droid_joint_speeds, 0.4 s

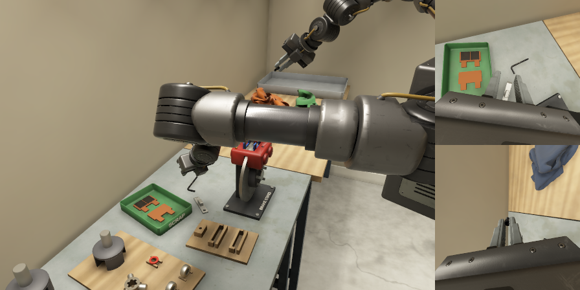R joints 130 25 -126 106 -50 -17 -132, 675 -195 412, 75 5 -66, -56 -47 -68, 11. L joints 94 34 -124 93 -26 -28 -51, 691 243 141, 66 -14 -74, -20 -98 0, 30. Torso joints 794. Base. Camera -22 751 687, 66 -59 -46, -68 -74 -3

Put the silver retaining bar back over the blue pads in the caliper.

[0.00, 0.00, 0.00, -0.01, 0.00, 0.00, 0.00, 1.00, -0.41, 0.06, 0.03, 0.00, 0.43, -0.10, -0.52, 0.73, 0.000, 0.000, 0.000, 0.000]
